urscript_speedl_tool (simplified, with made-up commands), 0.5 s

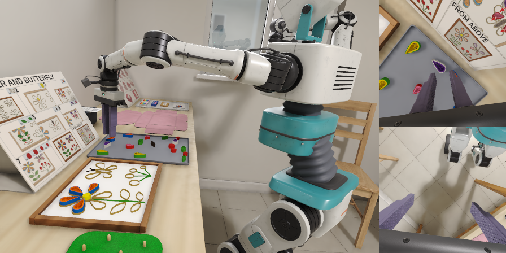R 386 96 1170, 0 100 0, -76 0 -66, 128. L -286 315 896, 0 100 0, -78 0 63, 30. Base. Camera 370, 3 28 96, 100 -9 0

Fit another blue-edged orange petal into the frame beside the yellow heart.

right: speedl(in_tool([0.000, 0.000, 0.000, 0.00, 0.00, 0.00]), a=5)
right: rq_move(0)
left: speedl(in_tool([-0.063, 0.056, 0.038, 0.00, -0.01, -0.09]), a=5)
left: rq_move(196)
set_base([0.000, 0.000, 0.000])
